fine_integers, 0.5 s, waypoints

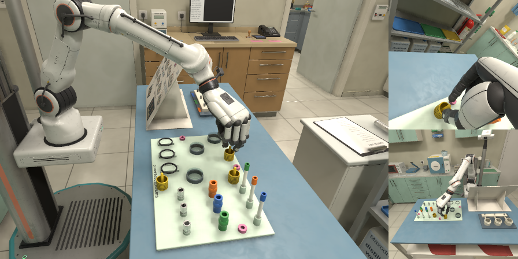R 685 -331 68, 3 -5 -100, 65 -76 6, 7, tips 22 46 177, 22 86 178, 9 62 106, -14 57 94, -30 56 85. Base. Camera 439 -991 541, 15 84 -52, 99 -16 4
68477,-33148,6840,28922,10663,175,689,2152,4592,17667,2228,8611,17780,900,6212,10560,-1417,5712,9392,-2988,5565,8453,0,0,0

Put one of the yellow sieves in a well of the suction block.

68455,-33190,6294,28920,10659,172,264,2152,5192,17667,2228,8211,17780,891,6193,10543,-1425,5719,9434,-2939,5568,8457,7,-84,0
